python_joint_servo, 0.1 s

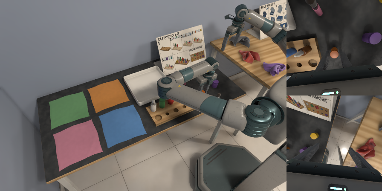R joints 81 48 -58 98 -93 116 -133, 612 -340 998, 0 0 -100, 0 -100 0, 128. L joints 83 23 -90 119 -97 91 -93, 475 40 837, 0 0 -100, -15 -99 0, 41. Torso joints 632. Base. Camera -34 849 1810, 56 -35 -75, -56 -83 -4
right.servo_j([1.413, 0.840, -1.014, 1.703, -1.626, 2.017, -2.321])
right.gripper.move(0.128)
left.servo_j([1.443, 0.405, -1.565, 2.080, -1.697, 1.593, -1.624])
left.gripper.move(0.041)
torso.move(0.632)
base.move(0.000, 0.000, 0.000)

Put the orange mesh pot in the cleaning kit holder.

right.servo_j([1.411, 0.841, -1.015, 1.704, -1.627, 2.014, -2.321])
left.servo_j([1.444, 0.406, -1.570, 2.081, -1.698, 1.590, -1.623])
left.gripper.move(0.037)
torso.move(0.633)
